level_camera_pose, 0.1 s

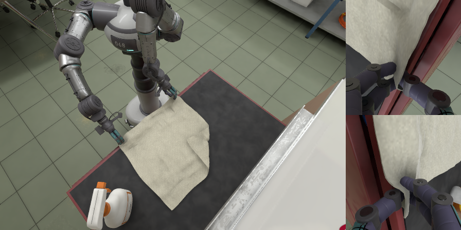R -198 685 209, 50 69 -52, 46 -73 -51, 0, tips 0 -1 97, 8 3 98, -8 5 98. L 6 690 412, 48 84 -24, -75 54 38, 0, tips 0 -1 96, 8 -11 95, -8 -5 98. Camera 1609, 1 91 42, 100 -1 0
R450671302550569448546427449000t500500500i500500500m500500500 L502672353548584476425554538000t500500500i500500500m500500500

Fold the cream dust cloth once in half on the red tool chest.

R450665305541576450545436438000t500517490i500487493m500485492 L506665350541587471431550552000t500487491i500504499m500515493
